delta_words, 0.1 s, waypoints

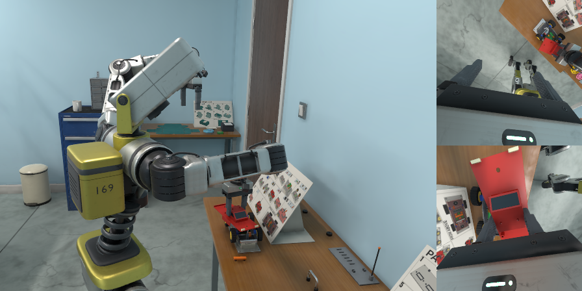R 91 573 1103, -1 100 -1, -88 -1 -47, 55. L -114 203 1350, 0 100 0, 58 0 -81, 110. Base. Camera 721, 1 27 96, 100 -4 0

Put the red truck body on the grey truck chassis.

R left 20 down 4 away 37 cw 12 close 10 L right 0 tipaway 0 B500500500
